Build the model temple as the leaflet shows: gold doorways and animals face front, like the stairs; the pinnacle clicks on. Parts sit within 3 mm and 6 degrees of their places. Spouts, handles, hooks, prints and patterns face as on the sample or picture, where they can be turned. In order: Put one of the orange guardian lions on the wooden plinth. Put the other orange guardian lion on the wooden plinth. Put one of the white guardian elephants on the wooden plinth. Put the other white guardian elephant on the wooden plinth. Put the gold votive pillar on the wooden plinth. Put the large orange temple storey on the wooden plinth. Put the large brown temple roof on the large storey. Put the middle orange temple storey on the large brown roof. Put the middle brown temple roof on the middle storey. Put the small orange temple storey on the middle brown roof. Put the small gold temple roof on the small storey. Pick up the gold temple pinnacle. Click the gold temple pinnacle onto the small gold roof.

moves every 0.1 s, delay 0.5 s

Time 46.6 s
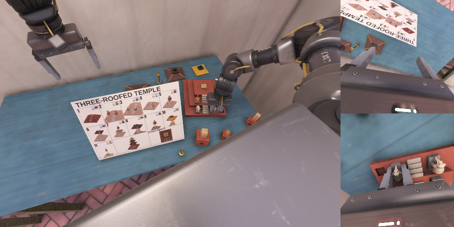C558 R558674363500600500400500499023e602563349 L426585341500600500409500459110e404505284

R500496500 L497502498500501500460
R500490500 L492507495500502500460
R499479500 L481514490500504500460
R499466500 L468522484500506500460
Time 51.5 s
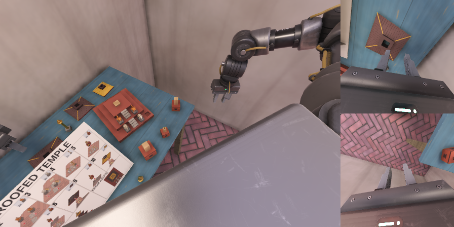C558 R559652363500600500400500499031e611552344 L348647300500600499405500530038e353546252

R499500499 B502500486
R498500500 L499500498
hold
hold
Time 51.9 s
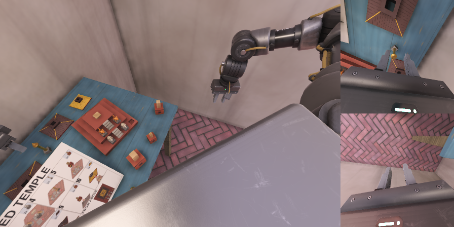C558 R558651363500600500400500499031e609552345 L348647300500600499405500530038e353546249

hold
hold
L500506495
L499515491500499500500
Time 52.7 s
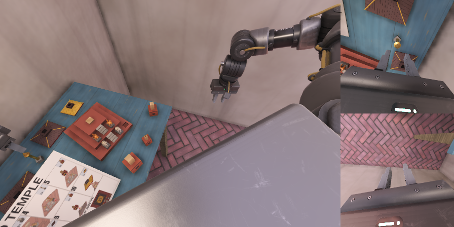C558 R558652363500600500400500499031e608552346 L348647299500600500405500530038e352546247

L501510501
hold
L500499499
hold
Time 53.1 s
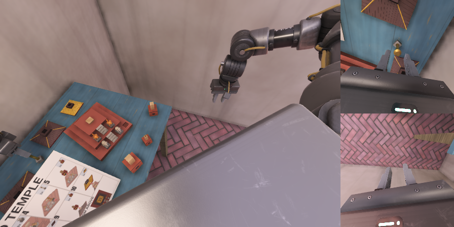C558 R558651363500600500400500499031e608552347 L348659297500600499404501530038e353554248

hold
L500498501
L501493501500500500490
L504487502
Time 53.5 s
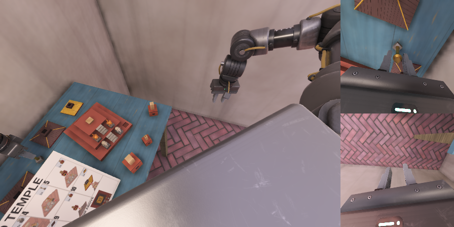C558 R558652363500600500400500499031e608552347 L348663297500600500404500530022e353556247

L516482507500499500500
L530478514500498500500e504484511
L544476521500497500500
L553477525499496500500
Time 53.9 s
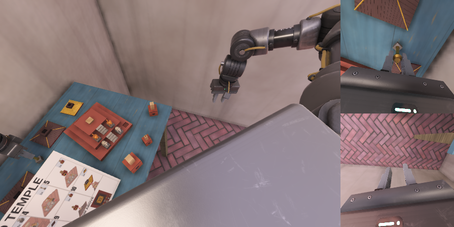C558 R558652363500600500400500499031e608552346 L348662297500600500404500530021e353556247

L556478527499496500500
L555477527500496500500
L555477526500495500500e522489532
L557478526500495500500e525488534
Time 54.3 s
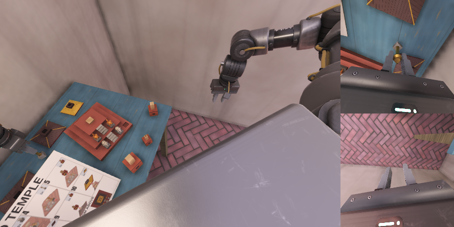C558 R558651363500600500400500499031e608552347 L359653302500600501404500527021e355550251

L558480527500495500500e530490536
L558482527500495499500e534492536
L559485528500494499500
L557489527500495500500
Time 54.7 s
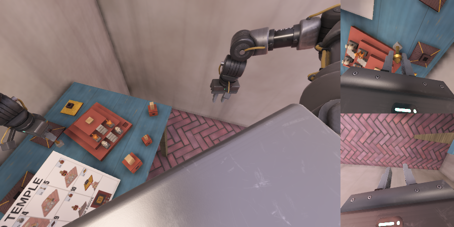C558 R558652363500600500400500499031e608552346 L381644313500600500402500521021e362546263

L559494528500495500500e547495536
L558500527500496500500e551495534
L556509527501496500500e551504530
L550519523501497500500e546516524
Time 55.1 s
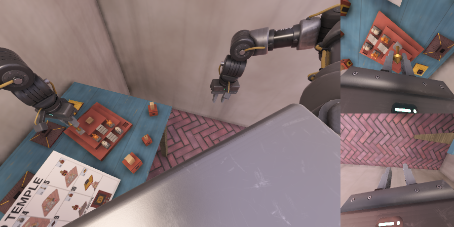C558 R558652363500600500400500499031e608552346 L405637325500600500401500513021e375543278

L537528517500498499500e536523519
L522533511500499499500
L509528505
L502519500
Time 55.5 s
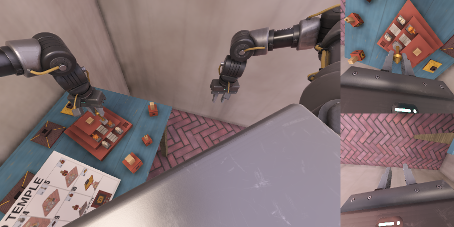C558 R558652363500600500400500499031e608552347 L429637336500600500400500507021e396543292

L500508500
hold
hold
hold
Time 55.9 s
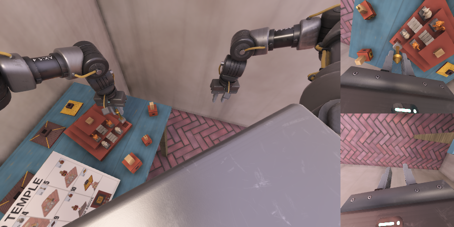C558 R558652363500600500400500499031e608552346 L441649341500600499400500504021e408552297

L499504499500499501500
L498507498
L499509498500499500500
L500508499
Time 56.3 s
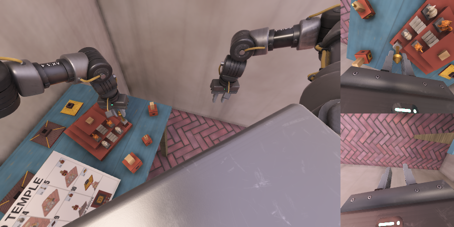C558 R558652363500600500400500499031e608552346 L441651342501600500400501505021e408554298

L500509500
L500509500
L500509500
L500508500
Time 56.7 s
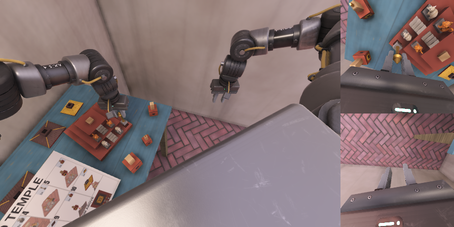C558 R558652363500600500400500499031e608552346 L441654341500600500400500503021e409556298

L500507500
L500506500
L500503500
hold
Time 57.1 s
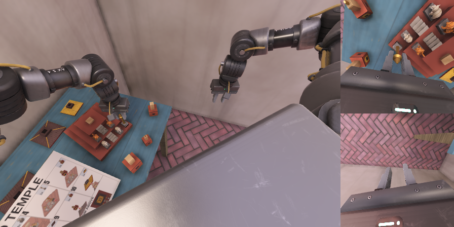C558 R558652363500600500400500499031e608552346 L441658341500600500400500503021e409559298

hold
L500501499500500500511
hold
hold
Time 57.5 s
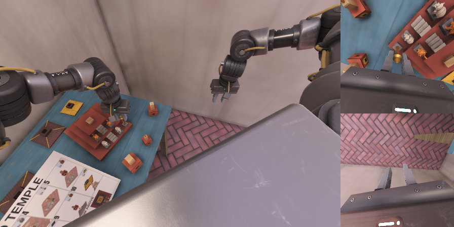C558 R558652363500600500400500499031e608552347 L441660342500600500400500503021e410561298

hold
L500495500
L500486500
L500476500
L500469499e494475500
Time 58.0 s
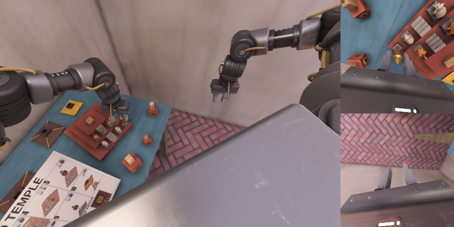C558 R558652363500600500400500499031e608552346 L441660341500600500400500503032e410561298

L503473489500503500500
L507485476500508500500
L513497459500516500510
L518501445500523500500
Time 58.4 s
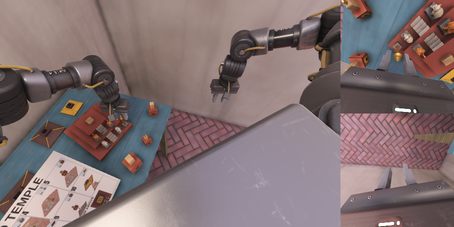C558 R558652363500600500400500499031e608552346 L441655341500600500400500503032e409557297

L521502436500528500500e489495496
L522502434499530500500
L521502437499528500500
L519502444499523500500
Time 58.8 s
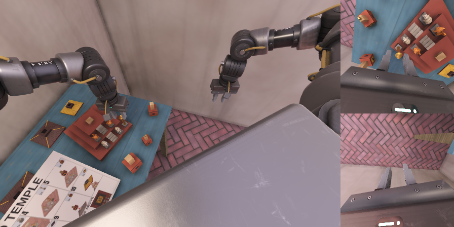C558 R558652363500600500400500499031e608552346 L444648332500600500401500515036e403551296

L514503458499515500500
L509504472499509500500
L504504485
L502502494
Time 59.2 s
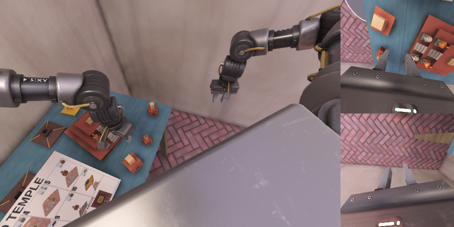C558 R558652363500600500400500499031e608552347 L453649306500600501415500553042e401551295

L500501499500500500500e501497501
L500500500
hold
hold
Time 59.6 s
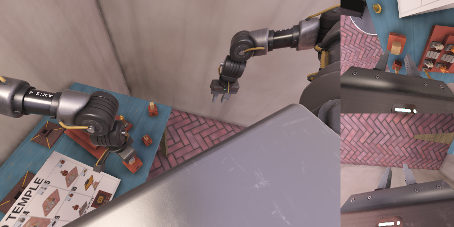C558 R558652363500600500400500499031e608552347 L457650293500600500424500565042e403553296

L500507499
L500516499
L500526499500499500500
L500530500
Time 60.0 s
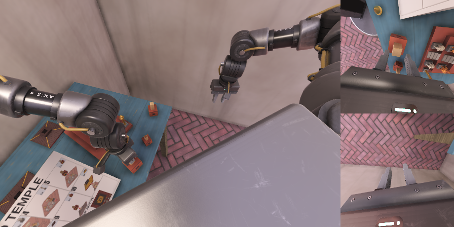C558 R558652363500600500400500499031e608552346 L457650292500600500424500565042e404552296

L500526500
L500517500500500500477
L500508500
hold
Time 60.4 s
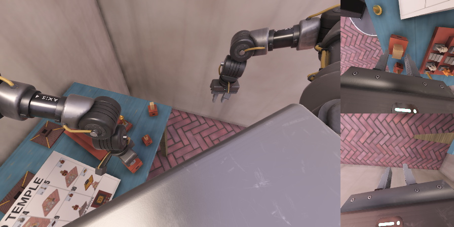C558 R558652363500600500400500499031e608552347 L457656292500600500424500565042e404558296

hold
hold
hold
L500498499
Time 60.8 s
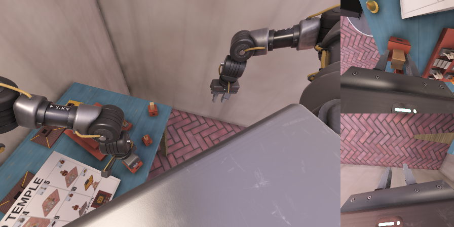C558 R558652363500600500400500499031e608552346 L457664292500600500424500565033e405565295

L499492500500500500490
L497486503500503500500
L488480511500518500500
L479476519500534500500e482469496
Re499501500 L472476524500545500500e480465494
L471478526500552500500e480467492
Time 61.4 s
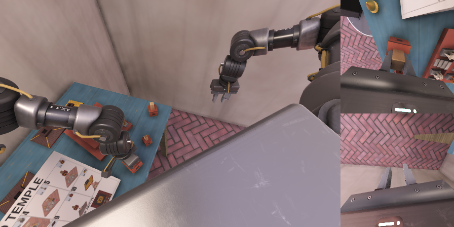C558 R558652363500600500400500499031e608552346 L457663292500600500424500565026e404564295

L472480525500554500500e485470492
L473480524500555500500e488472492
L475480523501555500500e490472492
L475481523501556500500e491474492
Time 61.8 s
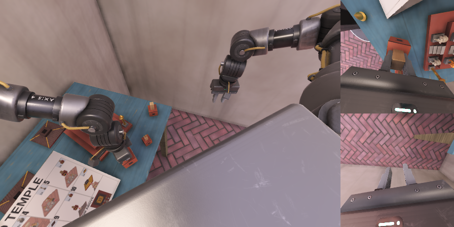C558 R558652363500600500400500499031e608552346 L449654299500600500457500590026e398552294

L475483522500555500500e494475493
L474484522500555500500e497477494
L474486523501556500500e499479495
L474488523501555500500e496490495
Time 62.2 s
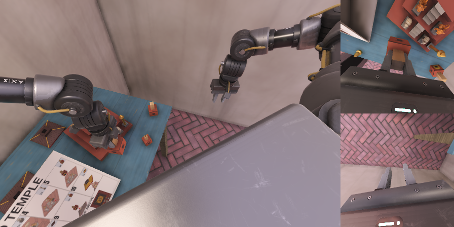C558 R558651363500600500400500499031e608552346 L438646309500600500534500594026e392540290

L472492525500556501500e492501495
L471497526500554500500e493506497
L471504525500549500500e495514500
L474509523501541500500e495520501
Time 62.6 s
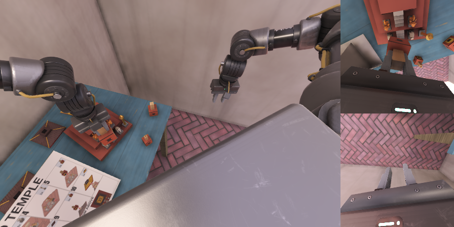C558 R558652363500600500400500499031e608552346 L428640318500600500590500543026e391531287

L482512515501526500500e498518502
L490511509501512500500e500513502
L496507503500504501500
hold
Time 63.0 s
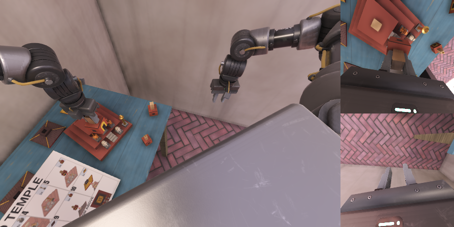C558 R558652363500600500400500499031e608552346 L416638329500600500595500469026e388533286

hold
hold
hold
L494499503
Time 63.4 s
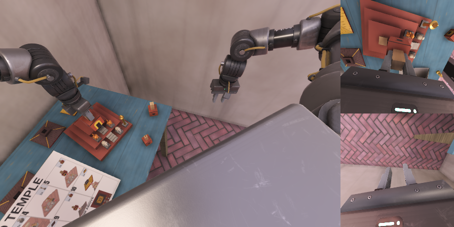C558 R558652363500600500400500499031e608552346 L410642334500600500585500447026e388539287

L487499508500500499500
L478500513e497508499
L474502516e498512500
L477504513e500510501
L486505508e502508502
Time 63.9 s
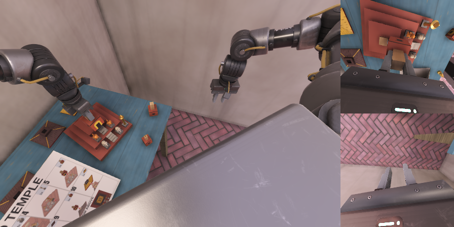C558 R558652363500600500400500499031e608552346 L410643334500600500584500446026e388539287

L495506503
L500506501
L501507500
L500508500
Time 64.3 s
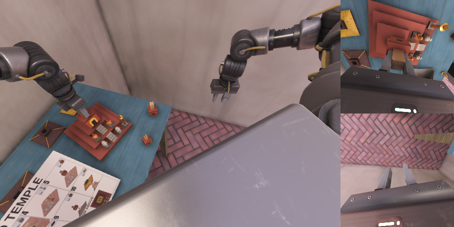C558 R558651363500600500400500499031e608552346 L401643339501600500584499446026e387542287

L500510499
L500512499
L500514499
L499512499
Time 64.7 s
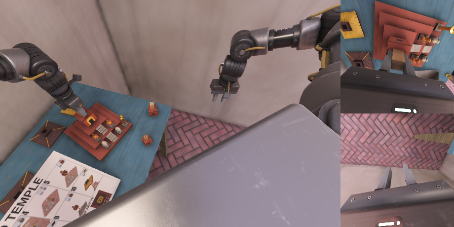C558 R558652363500600500400500499031e608552346 L399646341500600500584500446026e388545288

L499508499e497510499
L499504499e496507498
L499503499e497505498
hold
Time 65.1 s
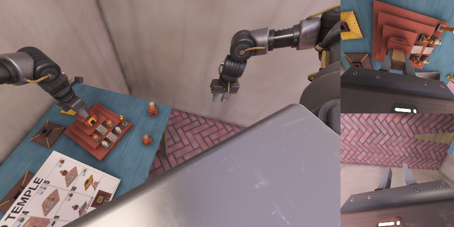C558 R558652363500600500400500499031e608552347 L399649341500600500584500446026e388548289

hold
hold
L499503499500500500510
hold
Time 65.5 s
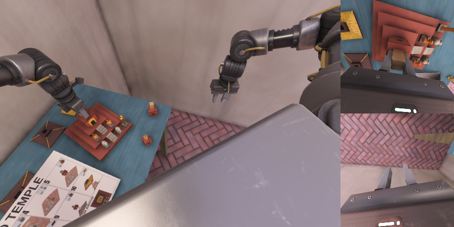C558 R558652363500600500400500499031e608552347 L399649341500600500584500446026e387549288

hold
hold
hold
hold
L500499500
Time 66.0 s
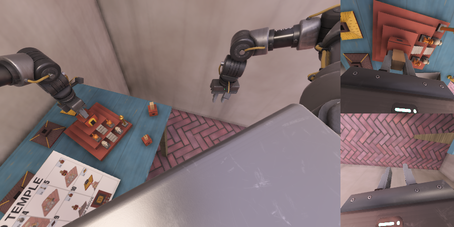C558 R558652363500600500400500499031e608552347 L399649341500600500584500446026e387549288

L501491500
L501482500
L500471500
L498465498
L493472490
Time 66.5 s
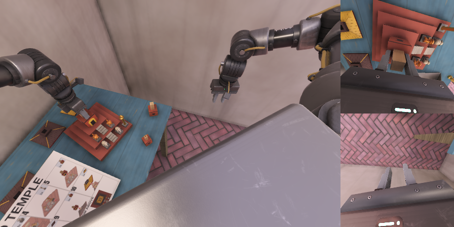C558 R558652363500600500400500499031e608552346 L399650340500600500584500446036e388549288

L487485479499499500532
L478499465
L470509455500498500500
L466517447500497500500
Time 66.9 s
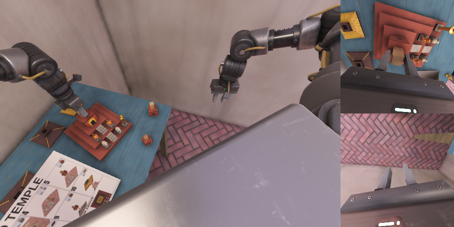C558 R558652363500600500400500499031e608552346 L399641341500600501584500446036e386542286

L466520446500496499500
L466522446500496499500
L467523447499496500500e468509455
L467525446499496500500e473511456
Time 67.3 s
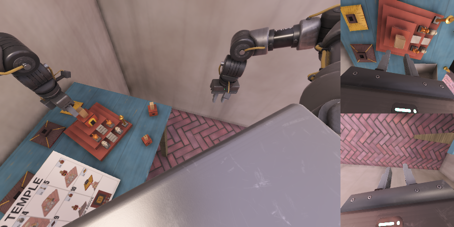C558 R558652363500600500400500499031e608552346 L392636330500600500585500447036e373539275

L467524447500497500500e473519449
L467524447500497500500e476522447
Re501500500 L466524445500496500500e480524444
L466523447500497500500e485519447
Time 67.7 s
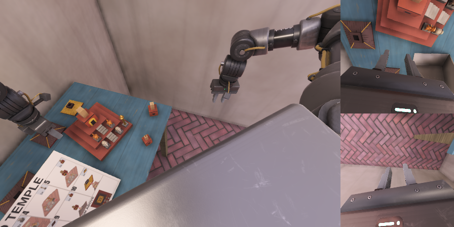C558 R558652363500600500400500499031e608552347 L378645308501600501588500452057e358543257

L467522448500497500500
L471519455500497500500
L476517462
L484513474e498509474
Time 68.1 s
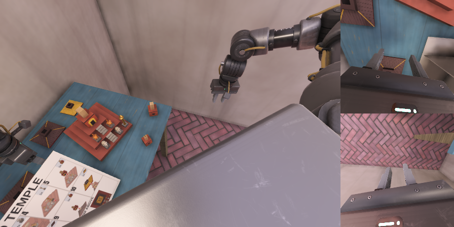C558 R558652363500600500400500499031e608552346 L365655286501600500590500456068e348551235

L491509485e499509484
L496504493e500506492
hold
L500500500
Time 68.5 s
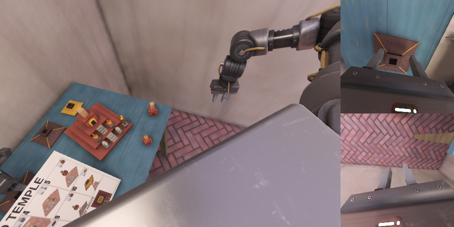C558 R558652363500600500400500499031e608552347 L352664265501600500592499461068e345556217

hold
L500501500
L501506500
L502511500500499501500
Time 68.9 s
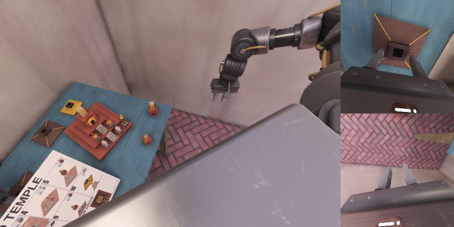C558 R558651363500600500400500499031e608552347 L348667259501600500592499461068e345558212

L502514500
L501512500500500500478
L500507500
hold
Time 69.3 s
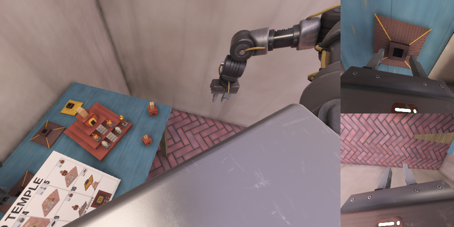C558 R558652363500600500400500499031e608552347 L348668259501600500592499461068e345559212

hold
hold
hold
L500499500
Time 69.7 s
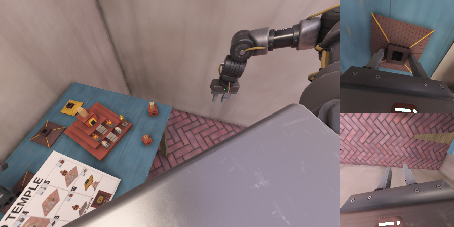C558 R558652363500600500400500499031e608552346 L349673259500600500592500461063e345561214

L501493501500500500490
L502485504500498500500
L510477516500491500500
L518471529500483500500
L526466543500474500500
L530465548499467500500
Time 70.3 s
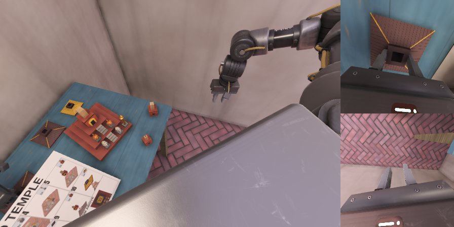C558 R558652363500600500400500499031e608552346 L349672259500600500592500461052e345561214

L531465550499463500500
L531464551500461500500e511486547
L531464549500460500500e513485547
Re501503500 L531463549501460500500e517479547
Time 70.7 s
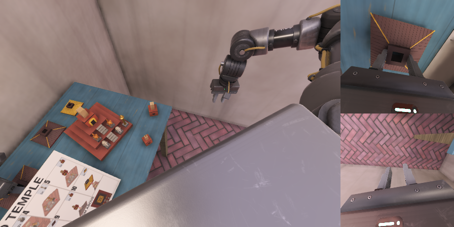C558 R558652363500600500400500499031e608552347 L355661270500600500599500483052e346557220

L531464548500462500500e521468548
L530462549500465500500e525465547
L526469542500472500500e527470542
L521474534500480500500e523479532
